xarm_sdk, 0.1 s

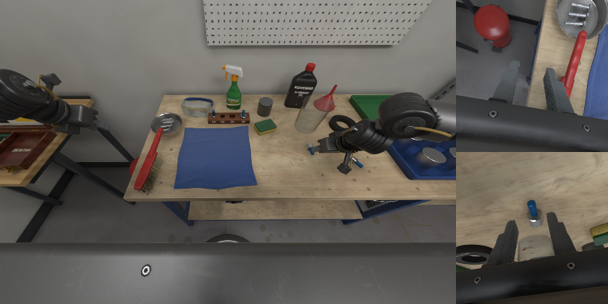R 484 -372 971, 46 1 -89, -3 100 -1, 40. L 480 420 1104, 48 0 -88, -1 -100 0, 34. Base. Head 0 54. Camera 123 0 1461, 58 0 -81, 0 -100 0
right.set_servo_cartesian([484.2, -372.4, 970.5, -179.7, 27.1, -178.2])
right.set_gripper_position(309)
left.set_servo_cartesian([479.6, 420.1, 1103.5, -179.9, -28.5, -0.5])
left.set_gripper_position(264)
base.move(0.0, 0.0, 0.0)
head.move(0.0, 54.5)

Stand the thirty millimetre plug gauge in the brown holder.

right.set_servo_cartesian([495.3, -371.3, 946.4, -179.7, 27.1, -179.2])
left.set_servo_cartesian([479.8, 420.2, 1103.3, -179.9, -28.5, -0.5])
head.move(0.1, 54.5)
